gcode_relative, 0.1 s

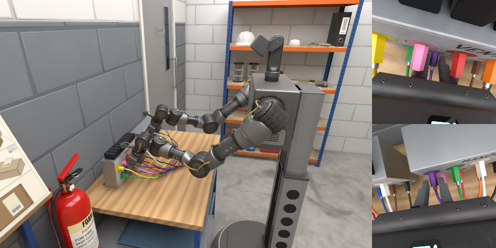R 720 -69 122, 50 -1 -87, -1 -100 0, 22. L 730 176 56, 46 0 -89, 0 -100 0, 21. Base. Camera 209 1126 771, 20 -90 -40, -98 -21 0

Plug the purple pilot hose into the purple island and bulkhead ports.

T1 G91 G1 X-9.1 Y0.0 Z4.0
T2 G91 G1 X-8.6 Y0.4 Z5.0 A0.0 B0.0 C0.0 S21.9
